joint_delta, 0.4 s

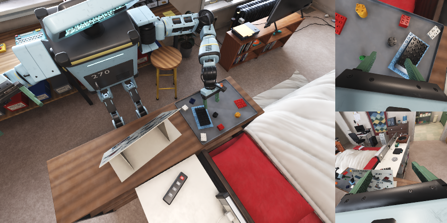R joints 57 79 20 141 -90 72 33, 387 -299 490, 86 39 -34, 42 -91 2, 110. L joints 111 85 -109 114 -116 52 42, 460 467 77, 42 3 -91, 7 -100 0, 79. Torso joints 444. Base. Camera 775 -24 896, -42 24 -87, 48 88 1

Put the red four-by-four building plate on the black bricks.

R500500499500500500500500 L540457464411454572756500
